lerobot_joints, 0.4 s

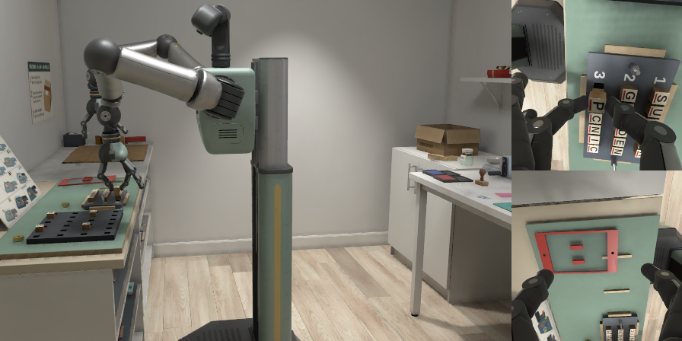R joints 144 49 -147 99 -75 30 -54, 511 -412 202, -1 -1 -100, -100 -1 1, 100, tips 0 -59 145, 23 101 130, 0 58 147, -23 102 129. L joints 112 16 -111 117 -67 15 10, 407 35 82, -6 1 -100, 100 0 -6, 13, tips 0 17 144, 23 -81 144, 0 -14 146, -23 -78 145. Torso joints 659. Base. Camera 216 1772 454, -15 -97 -19, -99 16 0
{"right_j1.pos": 144.3, "right_j2.pos": 49.3, "right_j3.pos": -146.5, "right_j4.pos": 99.1, "right_j5.pos": -75.1, "right_j6.pos": 29.7, "right_j7.pos": -53.8, "right_grip.pos": 79, "right_thumb_x.pos": 0.0, "right_thumb_y.pos": -59.4, "right_thumb_z.pos": 145.4, "right_index_x.pos": 23.0, "right_index_y.pos": 101.3, "right_index_z.pos": 130.4, "right_middle_x.pos": 0.0, "right_middle_y.pos": 58.2, "right_middle_z.pos": 146.6, "right_ring_x.pos": -23.0, "right_ring_y.pos": 102.2, "right_ring_z.pos": 129.3, "left_j1.pos": 111.9, "left_j2.pos": 15.7, "left_j3.pos": -111.0, "left_j4.pos": 116.9, "left_j5.pos": -67.4, "left_j6.pos": 15.4, "left_j7.pos": 9.8, "left_grip.pos": 10, "left_thumb_x.pos": 0.0, "left_thumb_y.pos": 16.5, "left_thumb_z.pos": 144.4, "left_index_x.pos": 23.0, "left_index_y.pos": -80.8, "left_index_z.pos": 144.2, "left_middle_x.pos": 0.0, "left_middle_y.pos": -14.2, "left_middle_z.pos": 145.9, "left_ring_x.pos": -23.0, "left_ring_y.pos": -78.1, "left_ring_z.pos": 145.3, "t1.pos": 658.6, "forward.pos": 0.0, "left.pos": 0.0, "turn_left.pos": 0.0}

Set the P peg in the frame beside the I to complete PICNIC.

{"right_j1.pos": 144.3, "right_j2.pos": 49.3, "right_j3.pos": -146.5, "right_j4.pos": 99.1, "right_j5.pos": -75.1, "right_j6.pos": 29.8, "right_j7.pos": -53.9, "right_grip.pos": 79, "right_thumb_x.pos": 0.0, "right_thumb_y.pos": -59.7, "right_thumb_z.pos": 145.3, "right_index_x.pos": 23.0, "right_index_y.pos": 103.2, "right_index_z.pos": 129.2, "right_middle_x.pos": 0.0, "right_middle_y.pos": 58.6, "right_middle_z.pos": 146.9, "right_ring_x.pos": -23.0, "right_ring_y.pos": 102.3, "right_ring_z.pos": 129.2, "left_j1.pos": 110.6, "left_j2.pos": 15.1, "left_j3.pos": -111.8, "left_j4.pos": 116.7, "left_j5.pos": -67.0, "left_j6.pos": 13.5, "left_j7.pos": 10.0, "left_grip.pos": 0, "left_thumb_x.pos": 0.0, "left_thumb_y.pos": 1.8, "left_thumb_z.pos": 138.0, "left_index_x.pos": 23.0, "left_index_y.pos": -80.5, "left_index_z.pos": 144.3, "left_middle_x.pos": 0.0, "left_middle_y.pos": 8.4, "left_middle_z.pos": 135.6, "left_ring_x.pos": -23.0, "left_ring_y.pos": -77.9, "left_ring_z.pos": 145.4, "t1.pos": 658.7, "forward.pos": 0.1, "left.pos": -0.1, "turn_left.pos": 0.0}
